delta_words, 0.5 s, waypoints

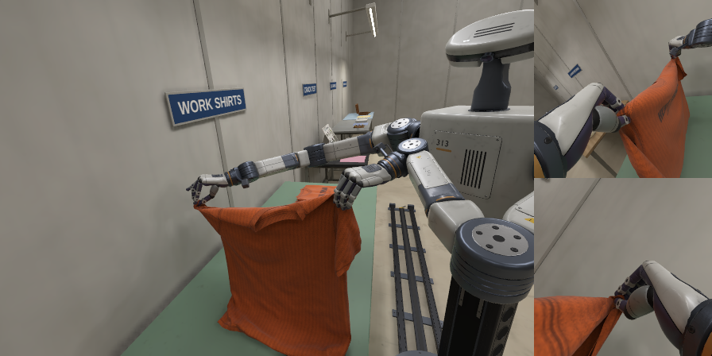R -303 347 817, -68 71 -20, -68 -71 -20, 0, tips 15 31 123, 21 45 124, 3 43 124, -12 47 121, -28 87 110. L 168 305 611, -54 84 5, 82 51 25, 0, tips 15 -41 125, 22 -51 126, 5 -50 126, -12 -47 122, -27 -49 109. Base. Camera 795, -4 33 94, 99 11 0

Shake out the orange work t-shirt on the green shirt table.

R right 15 down 46 away 35t504526489i498485492m501495497r500500500l500501500 L right 17 down 46 away 38 tipaway 1 cw 1 tipright 3t505466482i497521490m500511494r500499500l500500500 B500500500
